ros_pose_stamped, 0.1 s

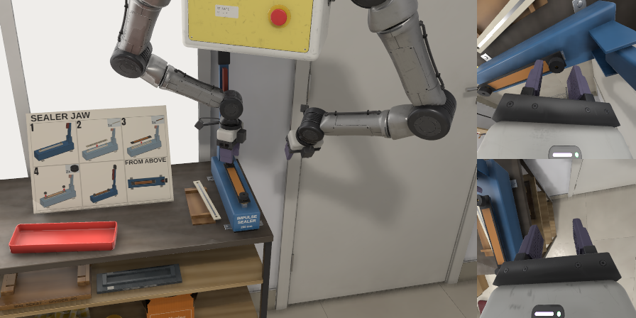R 298 -80 172, 51 28 -81, 49 -87 0, 53. L 296 135 126, 0 0 -100, 99 -13 0, 44. Base. Camera -1198 -265 979, 85 21 -49, 26 -97 3
right_pose: {position: {x: 0.2978, y: -0.0798, z: 0.1718}, orientation: {x: -0.921, y: -0.239, z: -0.298, w: 0.077}}
right_gripper: {position: 0.0526}
left_pose: {position: {x: 0.2955, y: 0.1353, z: 0.1262}, orientation: {x: -0.750, y: -0.661, z: 0.001, w: 0.002}}
left_gripper: {position: 0.0438}
base: {forward: 0.0000, left: 0.0000, turn_left: 0.000}

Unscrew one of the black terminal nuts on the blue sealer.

right_pose: {position: {x: 0.2978, y: -0.0795, z: 0.1718}, orientation: {x: -0.921, y: -0.239, z: -0.298, w: 0.077}}
left_pose: {position: {x: 0.2961, y: 0.1361, z: 0.1082}, orientation: {x: -0.750, y: -0.661, z: -0.001, w: -0.001}}
